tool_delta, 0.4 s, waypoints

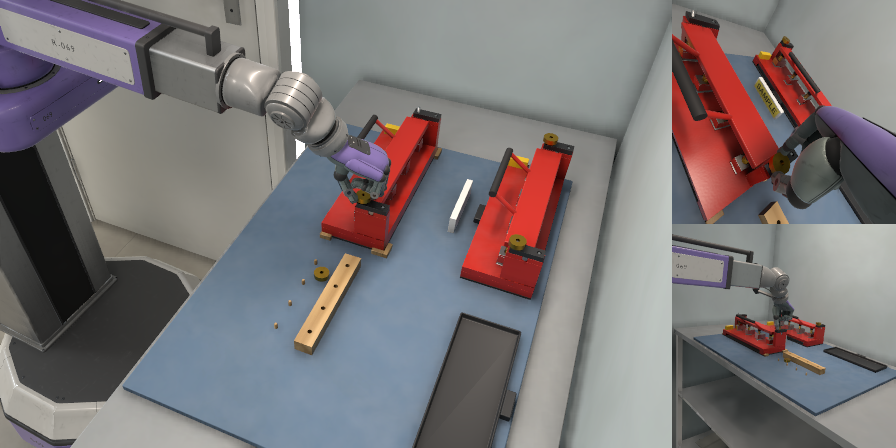R 48 693 791, -1 100 1, 100 1 9, 2, tips 10 31 121, 17 64 122, 6 33 80, -8 29 73, -17 31 64. Base. Camera 820, 0 69 72, 100 0 0

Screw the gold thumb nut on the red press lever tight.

R501500500499500605498t509515495i500485496m500498494r500498494l501499494 B500500500
